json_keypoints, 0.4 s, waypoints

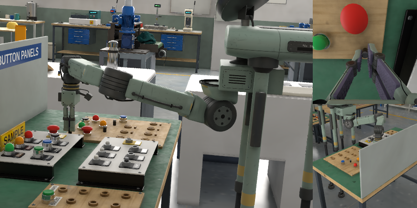R 789 -170 37, 0 0 -100, 0 100 0, 11. Base. Camera 253 1642 532, 11 -97 -20, -99 -12 6
{"arm": {"points": [788.8, -170.0, 156.8, 789.1, -185.7, 36.9, 789.0, -154.6, 36.8]}, "base": [0.0, 0.0, 0.000]}

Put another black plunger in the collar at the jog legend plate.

{"arm": {"points": [775.7, -156.2, 217.9, 776.0, -166.6, 97.9, 776.0, -146.3, 97.9]}}
